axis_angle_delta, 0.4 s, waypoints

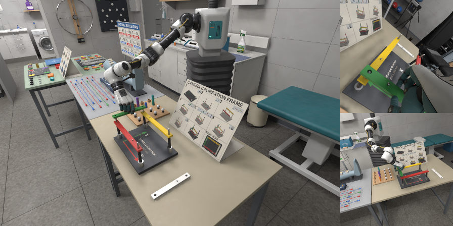R 465 -574 953, -1 0 -100, 86 52 -1, 10, tips 17 28 107, 18 63 108, 7 44 63, -10 41 58, -21 38 54. Base. Camera 1349 -420 1466, -85 6 -52, 10 99 -4

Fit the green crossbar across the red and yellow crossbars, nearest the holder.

position: 0.0 0.1 -0.5; rotation: 0.80 0.60 0.09 0.1; gripper: 0.0; thumb: 0.1 1.1 -0.6; index: 0.2 -1.2 -0.6; middle: 0.0 0.0 0.0; ring: 0.0 0.0 -0.1; little: 0.1 0.0 0.0
base: 0.0 0.0 0.0
